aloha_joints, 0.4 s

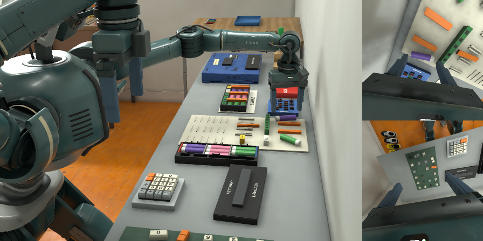R joints 160 52 -117 102 -44 112 -131, 319 -264 327, 0 0 -100, 0 100 0, 110. L joints 102 43 -108 46 -77 89 -72, 586 437 53, 0 0 -100, -96 -28 0, 72. Torso joints 263. Base. Camera 564 -907 577, -21 89 -39, 98 22 -4
[1.777, 0.754, -1.882, 0.809, -1.342, 1.553, -1.260, 0.65, 2.793, 0.901, -2.041, 1.772, -0.760, 1.955, -2.288, 1.00, 0.263, 0.000, 0.000, 0.000]

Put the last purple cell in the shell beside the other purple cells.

[1.745, 0.760, -1.881, 0.821, -1.346, 1.518, -1.253, 0.65, 2.793, 0.901, -2.041, 1.773, -0.760, 1.955, -2.287, 1.00, 0.263, 0.000, 0.000, 0.000]
